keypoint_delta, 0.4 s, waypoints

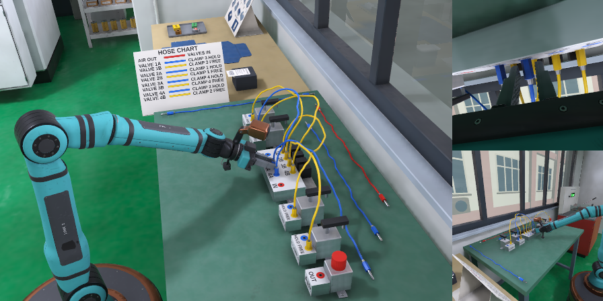R 94 936 1310, 89 45 2, -2 0 100, 23. Base. Camera 1001, -4 55 83, 100 7 0

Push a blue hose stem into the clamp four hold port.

R460462482494507495495510495 B500500500
